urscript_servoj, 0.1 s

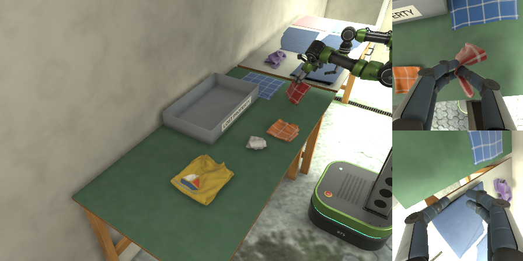R joints -9 -17 108 11 -93 20, 418 -151 132, 58 4 -81, 79 -24 56, 30, tips 0 -24 145, 12 23 147, -12 23 147. L joints -7 -9 106 36 -82 76, 473 119 166, 38 3 -93, -20 -97 -11, 0, tips 0 8 145, 12 -6 146, -12 -4 146. Torso joints 813. Base. Camera 31 1598 1004, 48 -61 -62, -80 -59 -4
servoj([-0.1656, -0.3044, 1.8912, 0.1943, -1.6183, 0.3437]) # right
rq_move(194) # right
set_thumb([0.000, -0.024, 0.145]) # right
set_index([0.012, 0.023, 0.147]) # right
set_middle([-0.012, 0.023, 0.147]) # right
servoj([-0.1225, -0.1543, 1.8430, 0.6231, -1.4303, 1.3267]) # left
rq_move(255) # left
set_thumb([0.000, 0.008, 0.145]) # left
set_index([0.012, -0.006, 0.146]) # left
set_middle([-0.012, -0.004, 0.146]) # left
set_torso([0.813])
set_base([0.000, 0.000, 0.0000])

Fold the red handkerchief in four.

set_middle([-0.012, 0.024, 0.147]) # right
servoj([-0.0775, -0.1245, 1.8172, 0.6062, -1.5154, 1.1532]) # left
set_thumb([0.000, -0.006, 0.138]) # left
set_index([0.012, 0.007, 0.141]) # left
set_middle([-0.012, 0.006, 0.141]) # left
set_base([0.000, 0.000, -0.0002])
